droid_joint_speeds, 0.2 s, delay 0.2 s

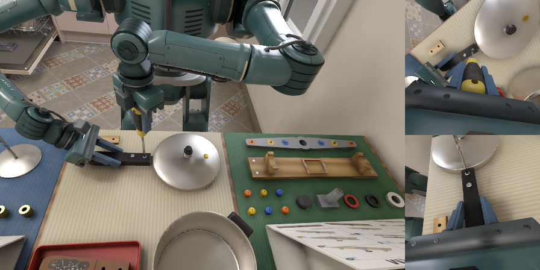R joints 36 66 -69 116 -73 41 -69, 331 -136 21, 0 78 -63, 100 0 0, 33. L joints 90 6 -88 105 -89 92 -126, 332 -58 166, 0 0 -100, 71 70 0, 31. Torso joints 408. Base. Camera 725 3 584, -64 16 -75, 8 99 13

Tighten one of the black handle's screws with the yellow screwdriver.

[0.00, 0.00, 0.00, 0.01, -0.01, 0.00, 0.01, 1.00, 0.06, 0.01, 0.06, 0.01, 0.07, 0.04, 0.83, 1.00, 0.000, 0.000, 0.000, 0.00]
